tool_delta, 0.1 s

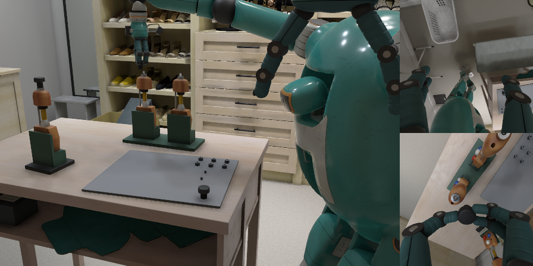R -209 176 1322, 0 100 -1, 33 -1 -94, 20, tips 0 -20 129, 12 17 130, -12 17 131. L 142 85 417, 1 100 0, -87 1 49, 126, tips 0 75 145, 12 -74 147, -12 -74 147. Base. Camera 466, 0 31 95, 100 0 0

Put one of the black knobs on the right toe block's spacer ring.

R500482498501500493485t500509496i500494497m500492497 L500500500 B500500500
